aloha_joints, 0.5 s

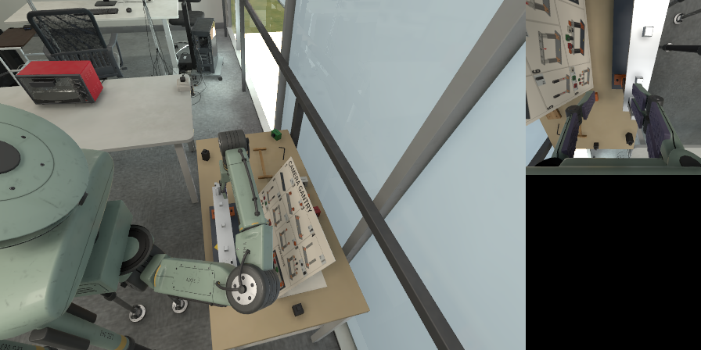R joints 30 109 -60 119 122 -98 3, 510 231 239, -1 11 -99, -100 -9 0, 60. Torso joints 621. Base. Camera 506 -305 939, 12 64 -76, 99 -14 4
[0.524, 1.906, -1.051, 2.069, 2.128, -1.717, 0.049, 0.50, 0.621, 0.000, 0.000, 0.000]

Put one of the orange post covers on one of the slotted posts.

[0.055, 1.994, -1.391, 1.626, 1.997, -1.792, -0.043, 0.50, 0.621, 0.000, 0.000, 0.000]
